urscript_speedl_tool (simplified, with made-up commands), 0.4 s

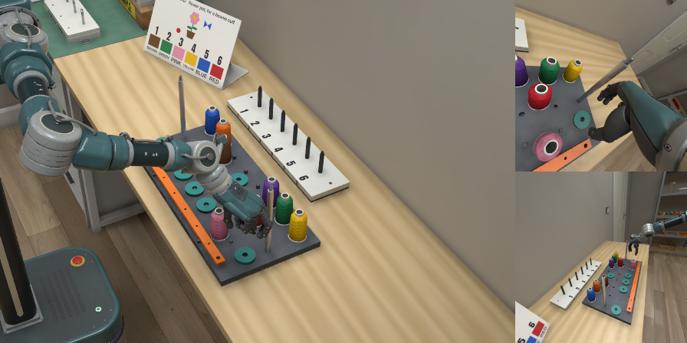R 1 1218 1174, -1 100 1, 96 1 -28, 58, tips 15 10 124, 24 83 126, 6 83 125, -10 40 66, -21 39 60. Base. Camera 2140, 2 67 75, 100 -2 0

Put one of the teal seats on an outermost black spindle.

speedl(in_tool([0.002, 0.003, 0.125, 0.00, 0.00, 0.00]), a=5)
rq_move(101)
set_thumb([0.000, 0.000, 0.000])
set_index([0.000, 0.000, 0.000])
set_middle([0.000, 0.000, 0.000])
set_ring([0.000, 0.000, 0.000])
set_little([0.000, 0.000, 0.000])
set_base([0.000, 0.000, 0.000])
